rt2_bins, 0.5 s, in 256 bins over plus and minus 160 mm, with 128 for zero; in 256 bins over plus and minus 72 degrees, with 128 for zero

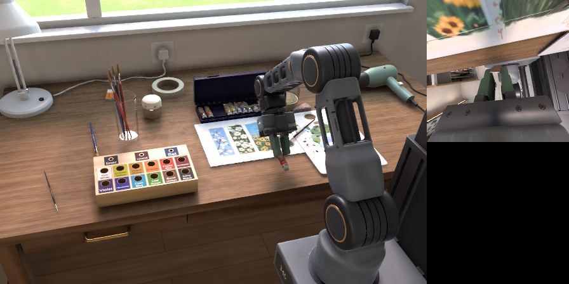R 74 -350 50, 2 73 -68, -100 4 1, 15. Base. Camera 525 496 794, -23 -76 -61, -96 27 3

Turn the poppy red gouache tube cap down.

0 111 135 140 89 130 81 255 128 128 128
